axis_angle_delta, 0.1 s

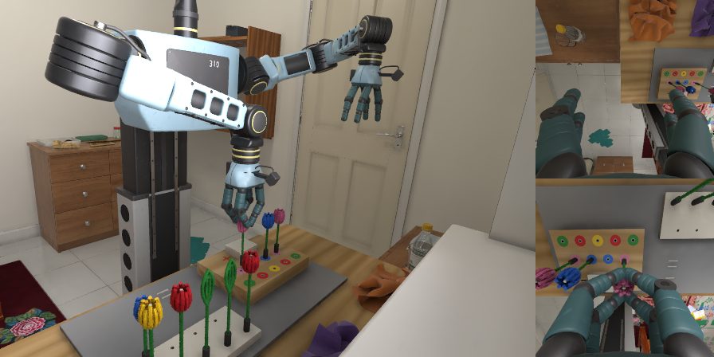R 352 -59 176, 0 1 -100, 1 -100 -1, 0, tips 19 -6 130, 19 5 131, -19 4 131, -19 -6 131. L 428 315 405, 0 0 -100, 0 -100 0, 112, tips 19 66 131, 19 -66 131, -19 -66 131, -19 66 131. Base. Camera 825 -554 465, -61 74 -27, 76 65 7

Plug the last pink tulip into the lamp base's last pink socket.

right position: -0.2 -0.2 -0.5; thumb: 0.0 1.3 -0.7; index: 0.0 -2.2 -1.3; middle: 0.0 -2.3 -1.4; ring: 0.0 2.3 -1.3
left position: 0.0 0.0 0.0; rotation: 0.72 -0.69 -0.03 0.1
